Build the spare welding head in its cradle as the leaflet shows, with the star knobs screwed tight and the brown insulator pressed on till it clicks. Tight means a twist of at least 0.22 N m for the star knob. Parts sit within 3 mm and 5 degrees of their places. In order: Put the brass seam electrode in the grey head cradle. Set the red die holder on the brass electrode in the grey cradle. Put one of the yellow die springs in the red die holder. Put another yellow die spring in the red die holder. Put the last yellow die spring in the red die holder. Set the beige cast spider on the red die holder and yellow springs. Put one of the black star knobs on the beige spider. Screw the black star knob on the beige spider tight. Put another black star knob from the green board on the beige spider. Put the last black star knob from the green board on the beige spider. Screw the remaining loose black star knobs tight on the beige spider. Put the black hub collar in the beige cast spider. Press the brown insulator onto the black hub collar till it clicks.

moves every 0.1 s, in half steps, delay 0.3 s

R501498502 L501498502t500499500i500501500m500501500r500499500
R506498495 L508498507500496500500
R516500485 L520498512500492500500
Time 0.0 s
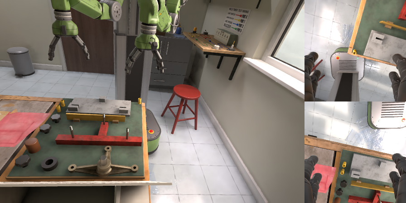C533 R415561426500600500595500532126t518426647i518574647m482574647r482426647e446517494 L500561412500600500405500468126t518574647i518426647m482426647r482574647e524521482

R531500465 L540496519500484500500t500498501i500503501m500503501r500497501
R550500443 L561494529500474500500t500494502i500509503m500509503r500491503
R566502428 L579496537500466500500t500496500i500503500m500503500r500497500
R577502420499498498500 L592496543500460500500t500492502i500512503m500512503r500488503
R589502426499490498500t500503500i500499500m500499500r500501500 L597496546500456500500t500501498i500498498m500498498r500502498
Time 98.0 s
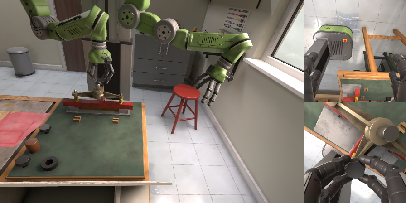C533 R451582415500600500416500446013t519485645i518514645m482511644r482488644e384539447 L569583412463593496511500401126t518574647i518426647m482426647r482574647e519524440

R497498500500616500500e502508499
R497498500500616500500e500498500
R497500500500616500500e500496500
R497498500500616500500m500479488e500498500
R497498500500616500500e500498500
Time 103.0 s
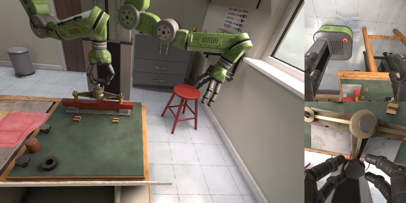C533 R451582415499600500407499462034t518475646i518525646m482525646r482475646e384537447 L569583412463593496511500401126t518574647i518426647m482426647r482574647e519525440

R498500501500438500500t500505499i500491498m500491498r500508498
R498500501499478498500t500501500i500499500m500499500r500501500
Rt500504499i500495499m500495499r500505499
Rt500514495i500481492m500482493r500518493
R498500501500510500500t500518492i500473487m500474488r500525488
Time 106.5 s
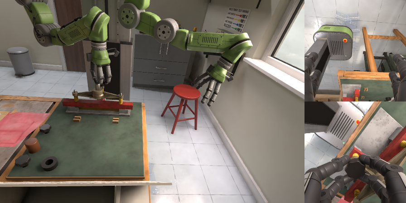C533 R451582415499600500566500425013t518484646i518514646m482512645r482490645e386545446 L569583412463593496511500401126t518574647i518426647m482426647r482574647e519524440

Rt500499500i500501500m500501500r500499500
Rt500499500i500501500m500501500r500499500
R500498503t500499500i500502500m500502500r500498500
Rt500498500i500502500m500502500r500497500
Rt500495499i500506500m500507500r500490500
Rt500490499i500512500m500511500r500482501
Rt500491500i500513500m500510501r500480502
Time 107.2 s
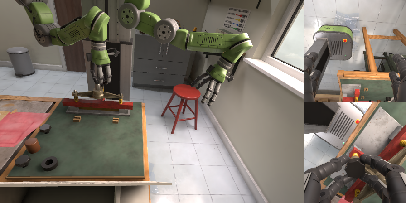C533 R451582414499600500565500424019t518481647i518516646m482514646r482489645e386545446 L569583412463593496511500401126t518574647i518426647m482426647r482574647e519524440

Rt500497500i500507500r500484501
R498498501i500501501r500496501
R497486500t500501500i500499500m500502500r500502500
R497470500
R498446501i500499500r500503500
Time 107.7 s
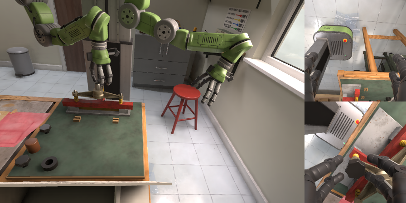C533 R451582415499600500565500424040t518472646i518529646m482526647r482469646e386545446 L569583412463593496511500401126t518574647i518426647m482426647r482574647e519524440

R498426497500498500500
R486428473500486500500
R477446444500474500500
R468482423500464500500
R463520410500458500500e527508499
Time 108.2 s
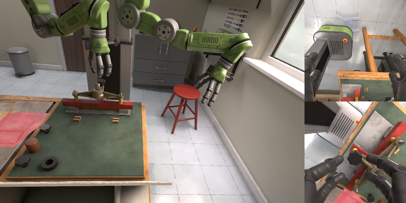C533 R451569413500600500566500425038t518473646i518527647m482527646r482473646e387536446 L569583412462593496511500401126t518574647i518426647m482426647r482574647e519524440

R459538405497456500500e530522489
R459540405497456500500
R459538405497456500500
R461538404497456500500
R461540404497454500500
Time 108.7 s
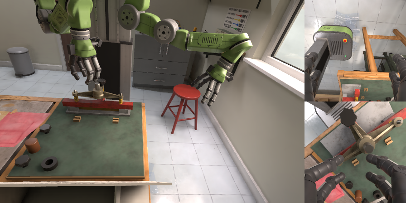C533 R442570391500600501589500454038t518473646i518527647m482527646r482473646e393531446 L569583412463593495511500401126t518574647i518426647m482426647r482574647e519525440

R461540404497454500500i500501500r500499500
R461540404496456501500
R462538405496456501500
R460538407497456500500
R462538405497456500500
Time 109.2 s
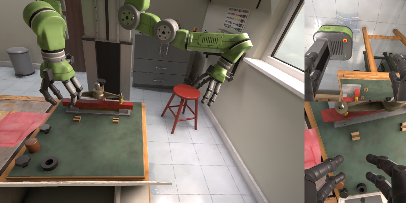C533 R431580364500600502600500495038t518473646i518527647m482527646r482473646e401534434 L569583412463593496511500401126t518574647i518426647m482426647r482574647e519525440

R461540404496456501500
R462538405496456498500t500499500m500501500
R465534413496460498500
R469530425496466501500
R480526452496476501500
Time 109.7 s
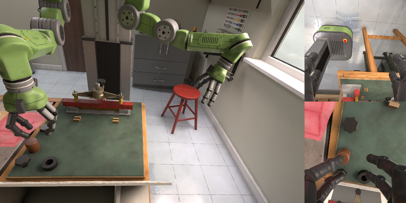C533 R421592338500600502593499536039t518473646i518528647m482527646r482472646e404535415 L569583412463593496511500401126t518574647i518426647m482426647r482574647e519525440

R492522476497488500500
R497512492497496500500
hold
hold
R498500501
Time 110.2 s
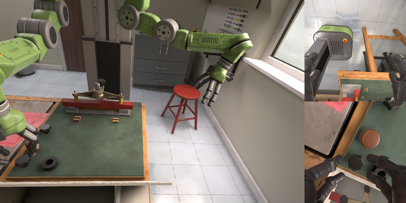C533 R415599324500600501583499556040t518472646i518528647m482528647r482472646e404534400 L569583412463593496511500401126t518574647i518426647m482426647r482574647e519525440

R498502501
R500506500
R501510502
R501518502497500500500
R503524500
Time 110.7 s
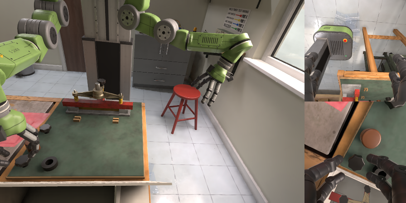C533 R415600324500600500583500556040t518472646i518528647m482528647r482472646e404534400 L569583412463593496511500401126t518574647i518426647m482426647r482574647e519525440

R503522500
R498516501e500498497
R498508501
hold
hold
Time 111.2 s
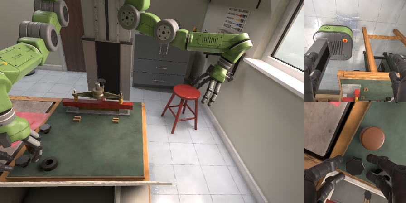C533 R416605324500600499583500556040t518472646i518528647m482528647r482472646e404536400 L569583412463593496511500401126t518574647i518426647m482426647r482574647e519525440

Rt500502500i500497500m500497500r500502500
Rt500507500i500491500m500492500r500508500
R498500501t500511500i500488500m500488500r500512500
Rt500511500i500488500m500488500r500512500
Rt500506501i500494500m500495500r500505500
Rt500504501i500499500m500496500r500505500
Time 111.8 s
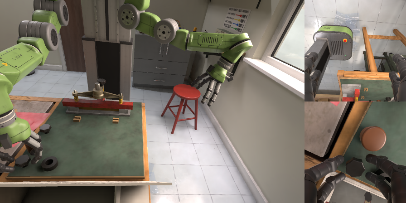C533 R416606324500600499583500556034t518474646i518525647m482525647r482475646e404536400 L569583412463593496511500401126t518574647i518426647m482426647r482574647e519524440

Rt500502499i500494498m500495498r500505498
Rt500506497i500488495m500489496r500511496
Rt500509495i500483492m500484493r500515493
Ri500485494r500514494
Rm500487494
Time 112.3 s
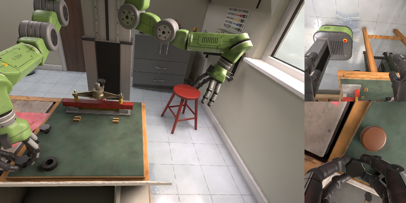C533 R416606324500600499583500556017t518484647i518517647m482516647r482484647e404536400 L569583412463593496511500401126t518574647i518426647m482426647r482574647e519524440

Rm500487495
hold
R498496501
R498484501
R501468504500496500500
R511450517500478500500
